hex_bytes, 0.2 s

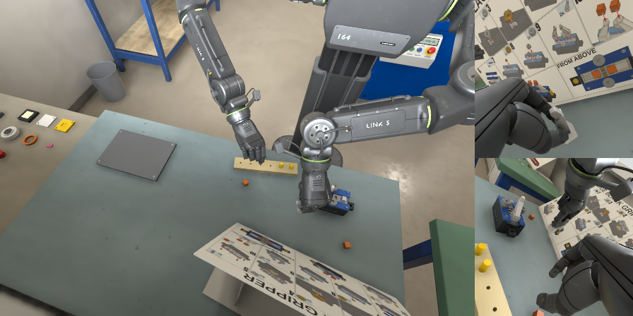R 48 575 376, 13 98 -18, 45 -22 -86, 14, tips 12 21 105, 12 58 105, 5 36 62, -8 33 56, -18 33 50. L 156 574 230, 0 100 0, -7 0 100, 2, tips 13 -29 104, 14 -48 105, 6 -38 53, -9 -35 47, -18 -35 43. Base. Camera 677, -1 84 54, 100 1 0

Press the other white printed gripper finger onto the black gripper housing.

801806802800800800D4B8008008008008008008008008008008008008008008007FD7FA802800800800FFF8008008008008008008008008008008008008008008007A7916800
